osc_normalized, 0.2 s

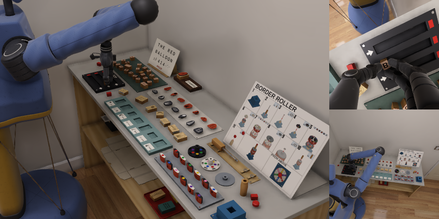R 480 56 40, -3 5 -100, 30 95 4, 9, tips 0 -16 176, 15 19 178, -15 12 176. Base. Camera 147 -1937 1065, 27 81 -52, 95 -32 0

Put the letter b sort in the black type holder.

[-0.003, -0.005, -0.001, 0.000, 0.000, 0.000, 0.87, 0.000, -0.025, 0.006, 0.000, 0.039, 0.012, 0.000, 0.011, -0.002, 0.000, 0.000, 0.000]
